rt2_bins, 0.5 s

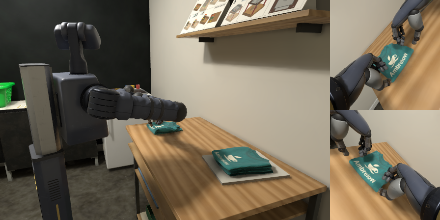R 495 107 878, 12 7 -99, 99 8 13, 29, tips 15 25 124, 21 69 125, 4 69 125, -13 69 121, -28 71 110. L 528 248 878, 5 -14 -99, -71 69 -14, 30, tips 15 -24 124, 21 -69 125, 4 -69 125, -12 -69 122, -28 -71 109. Base. Camera -188 -952 1300, 57 78 -26, 81 -59 -1

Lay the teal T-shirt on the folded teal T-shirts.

0 131 131 112 131 132 118 178 128 128 128 128 128 128 128 128 128 128 128 128 128 128 128 129 124 113 129 135 130 177 128 128 128 128 128 128 128 128 128 128 128 128 128 128 128 128 128 128
